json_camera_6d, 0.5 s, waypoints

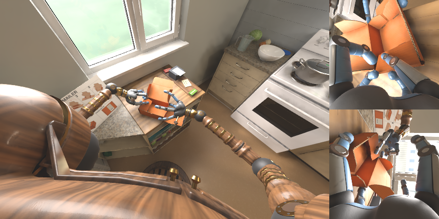R -12 -33 841, -91 -28 30, 21 -95 -23, 195, tips 0 -113 178, 104 0 181, 0 104 181, -114 2 177. L -147 -61 924, 81 31 50, -4 88 -47, 15, tips 0 0 179, 35 0 132, 0 -34 132, -30 -1 127. Base. Camera 816, 0 -54 -84
{"right": {"position": [-0.012, -0.033, 0.841], "rotation": [-0.347, 0.142, -0.927, 0.215, -0.950, -0.226], "gripper": 0.195, "thumb": [0.000, -0.113, 0.178], "index": [0.104, 0.000, 0.181], "middle": [0.000, 0.104, 0.181], "ring": [-0.114, 0.002, 0.177]}, "left": {"position": [-0.147, -0.061, 0.924], "rotation": [0.587, -0.361, -0.725, -0.041, 0.881, -0.472], "gripper": 0.015, "thumb": [0.000, 0.000, 0.179], "index": [0.035, 0.000, 0.132], "middle": [0.000, -0.034, 0.132], "ring": [-0.030, -0.001, 0.127]}, "base": [0.000, 0.000, 0.000]}

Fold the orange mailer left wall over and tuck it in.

{"right": {"position": [-0.012, -0.033, 0.840], "rotation": [-0.345, 0.142, -0.928, 0.214, -0.951, -0.225], "gripper": 0.195, "thumb": [0.000, -0.112, 0.178], "index": [0.104, 0.000, 0.181], "middle": [0.000, 0.104, 0.181], "ring": [-0.111, -0.001, 0.178]}, "left": {"position": [-0.150, -0.050, 0.941], "rotation": [0.779, -0.284, -0.559, 0.056, 0.920, -0.389], "gripper": 0.015, "thumb": [0.000, 0.001, 0.179], "index": [0.035, 0.000, 0.132], "middle": [0.000, -0.034, 0.132], "ring": [-0.040, 0.002, 0.139]}, "base": [0.000, 0.000, 0.000]}
